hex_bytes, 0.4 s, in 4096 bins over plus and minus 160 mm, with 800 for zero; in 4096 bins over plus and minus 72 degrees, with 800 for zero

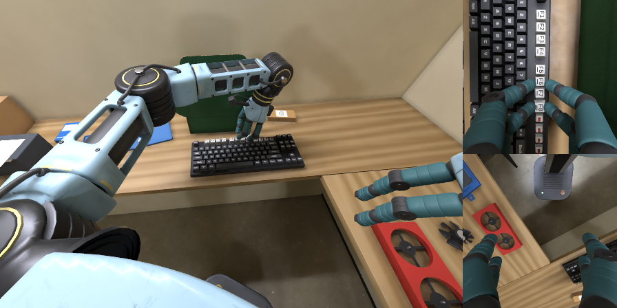R 234 219 69, 0 100 0, -91 0 42, 112, tips 19 -66 131, 19 66 131, -19 66 131, -19 -66 131. L 42 419 437, -31 95 -3, -11 0 99, 10, tips 19 13 131, 19 -13 131, -19 -14 131, -19 13 131. Base. Camera 1474, 0 77 64, 100 0 0

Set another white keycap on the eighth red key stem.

8008008008008008000008008008008008008008008008008008008007EB80384A800800800D8980082E8008007CC7FF8007D6806800832809800800800
